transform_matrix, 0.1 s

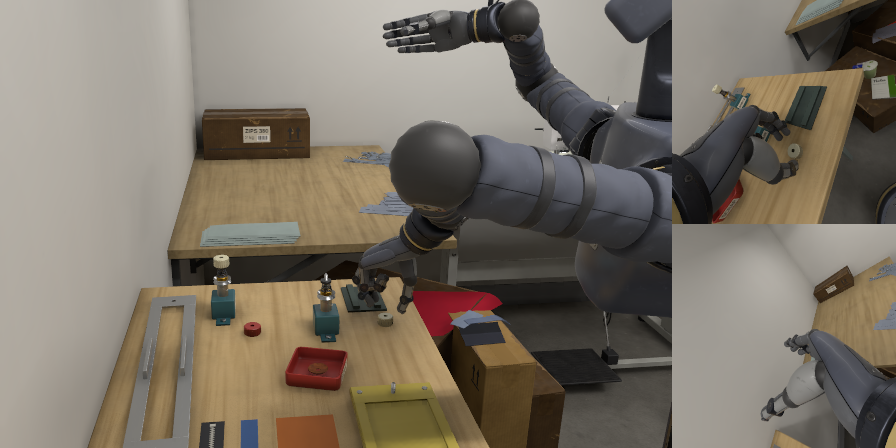R 463 -292 462, 91 37 -17, 37 -93 -4, 96, tips 15 -12 123, 21 106 124, 4 106 125, -13 107 122, -28 104 102. L 437 13 42, 0 0 -100, -92 40 0, 40, tips 15 -19 124, 24 -75 125, 6 -74 125, -10 -40 66, -21 -39 60. Base. Camera 345 1055 545, 16 -93 -33, -98 -17 1
right matrix: 0.176 0.366 0.914 0.463 0.023 -0.929 0.368 -0.292 0.984 -0.044 -0.172 0.462; gripper: 0.096; thumb: 0.015 -0.012 0.123; index: 0.021 0.106 0.124; middle: 0.004 0.106 0.125; ring: -0.013 0.107 0.122; little: -0.028 0.104 0.102
left matrix: -0.402 -0.916 0.003 0.437 -0.916 0.402 -0.005 0.013 0.003 -0.004 -1.000 0.042; gripper: 0.040; thumb: 0.015 -0.019 0.124; index: 0.024 -0.075 0.125; middle: 0.006 -0.074 0.125; ring: -0.010 -0.040 0.066; little: -0.021 -0.039 0.060
base: 0.000 0.000 0.000

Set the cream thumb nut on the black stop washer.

right matrix: 0.176 0.366 0.914 0.462 0.023 -0.929 0.368 -0.292 0.984 -0.044 -0.172 0.462
left matrix: -0.403 -0.915 0.003 0.436 -0.915 0.403 -0.004 0.014 0.003 -0.005 -1.000 0.031; gripper: 0.041; little: -0.021 -0.039 0.059
